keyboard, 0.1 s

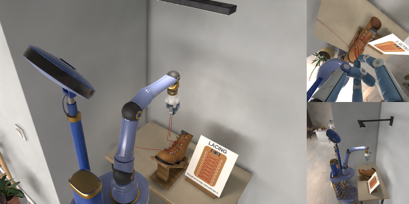R 129 911 1185, 3 100 4, 78 0 -62, 12, tips 0 27 99, 8 4 147, -6 1 145. Base. Camera 2174, 1 57 82, 100 -2 0

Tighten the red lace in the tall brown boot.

> x12 thumb 0 0 -1
